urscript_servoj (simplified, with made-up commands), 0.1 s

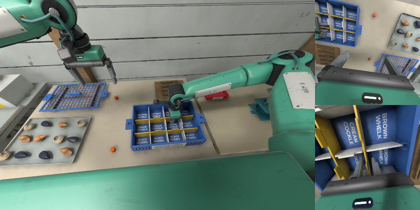R joints 94 36 -112 123 -98 71 -2, 436 -118 37, -1 1 -100, 100 1 -1, 26. L joints 115 47 -92 118 -67 96 -108, 464 189 315, 0 0 -100, 0 100 0, 110. Torso joints 591. Base. Camera 127 -7 576, 61 -6 -79, -9 -100 0
right: servoj([1.6381, 0.6228, -1.9622, 2.1517, -1.7176, 1.2418, -0.0356])
right: rq_move(195)
left: servoj([2.0153, 0.8266, -1.6080, 2.0562, -1.1678, 1.6842, -1.8936])
left: rq_move(0)
set_torso([0.591])
set_base([0.000, 0.000, 0.0000])

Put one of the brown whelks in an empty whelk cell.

right: servoj([1.6495, 0.6248, -1.9523, 2.1582, -1.7021, 1.2514, -0.0358])
left: servoj([2.0114, 0.8495, -1.6109, 2.0679, -1.1741, 1.6849, -1.8877])
left: rq_move(93)
set_base([0.000, 0.000, -0.0003])
